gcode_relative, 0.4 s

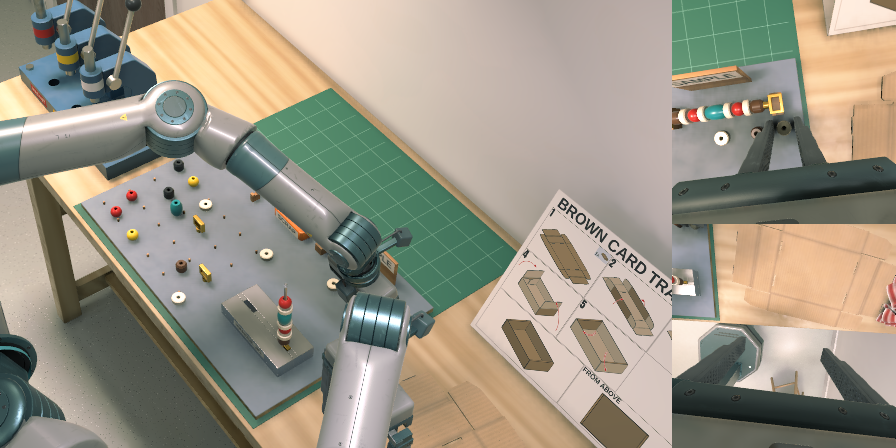R 463 -440 272, 0 0 -100, 0 -100 0, 128. L 719 -134 28, 26 2 -97, 8 -100 0, 34. Base. Camera -8 -986 1480, 40 54 -74, 84 -54 5

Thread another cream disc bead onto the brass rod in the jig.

T2 G91 G1 X0.1 Y-0.9 Z-0.2 A0.0 B0.0 C0.0 S0.0
